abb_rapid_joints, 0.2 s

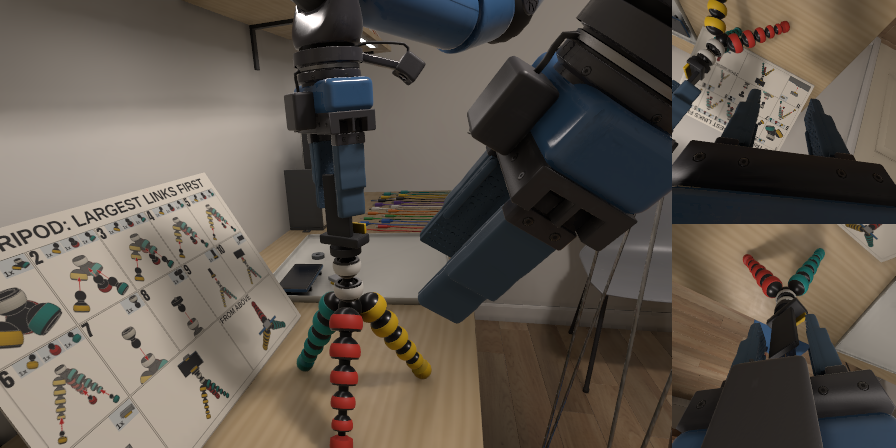R joints -37 48 49 0 -98 16, 570 153 1074, 0 0 -100, 36 -93 0, 47. L joints 35 8 104 38 -98 -34, 513 353 1070, 49 -41 -77, 26 91 -32, 50. Torso joints 845. Base. Camera 589 592 1167, -3 -96 -26, -100 5 -8
T_ROB_R: MoveAbsJ [-37.0,48.1,49.3,0.0,-97.5,15.6], vmax, fine, tool0;
T_ROB_R: g_MoveTo 47.2;
T_ROB_L: MoveAbsJ [35.2,8.1,104.3,38.4,-97.9,-34.3], vmax, fine, tool0;
T_ROB_L: g_MoveTo 50.1;
Set_torso [845.0];
Set_base [0.0,0.0,0.0];

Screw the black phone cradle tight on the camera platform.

T_ROB_R: MoveAbsJ [-37.0,48.1,49.2,-0.1,-97.5,-10.3], vmax, fine, tool0;
T_ROB_R: g_MoveTo 7.2;
Set_base [-0.1,0.1,0.0];
